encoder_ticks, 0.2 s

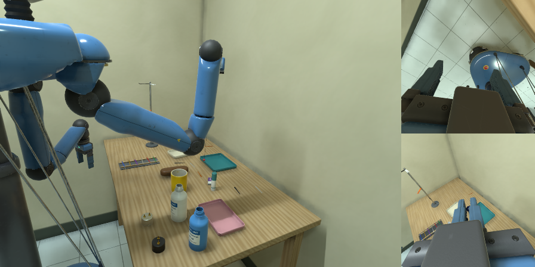R joints 30 55 121 57 -110 -4, 592 -306 563, 82 44 -37, 47 -88 0, 10. L joints 28 -8 123 0 -115 -28, 339 351 24, 0 0 -100, 0 -100 0, 94. Torso joints 606. Base. Camera -264 -825 631, 79 52 -32, 56 -82 4
2387,2675,3420,2692,802,2005,10,2363,1961,3446,2047,738,1733,94,606,0,0,2048

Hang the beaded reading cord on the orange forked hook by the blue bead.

2303,2658,3464,2618,808,2030,0,2363,1961,3446,2048,738,1732,94,606,0,0,2048
